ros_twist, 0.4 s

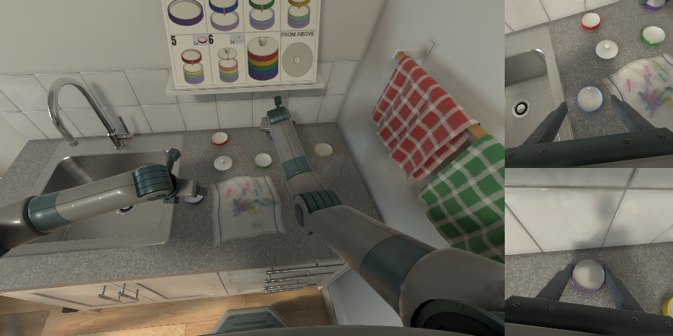R 858 -183 933, 58 -16 -80, -26 -97 0, 75. L 553 173 978, 45 -8 -89, -17 -99 0, 99. Base. Head -5 52. Camera 132 -5 1632, 61 -5 -79, -9 -100 0

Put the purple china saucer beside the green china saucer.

right_twist: {linear: {x: -0.060, y: 0.112, z: 0.023}, angular: {x: 0.00, y: 0.00, z: 0.00}}
right_gripper: {position: 0.070}
left_twist: {linear: {x: 0.000, y: 0.000, z: 0.000}, angular: {x: 0.00, y: 0.00, z: 0.00}}
left_gripper: {position: 0.099}
cmd_vel: {linear: {x: 0.000, y: 0.000}, angular: {z: 0.000}}
head: {pan: 0.00, tilt: 0.00}
